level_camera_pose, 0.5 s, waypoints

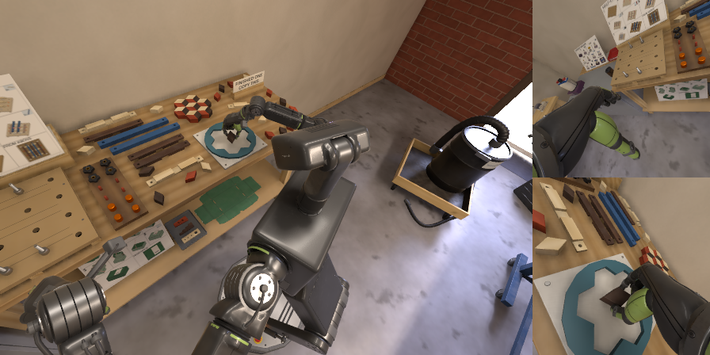R -56 811 864, 1 100 1, -95 0 30, 17, tips 15 25 124, 16 69 125, 6 45 63, -10 42 56, -22 41 51. L -312 605 103, -1 100 0, 96 1 -28, 96, tips 15 12 123, 21 -106 124, 4 -106 125, -13 -107 122, -28 -104 102. Base. Camera 889, 11 79 61, 99 -14 0
R486703466501600501405500530017t500500500i500500500m500500500r500500500l500500500 L422651276499600500596501472096t500500500i500500500m500500500r500500500l500500500 B500500500

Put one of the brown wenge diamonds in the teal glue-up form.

R502703487501600500405501531002t501512497i501488497
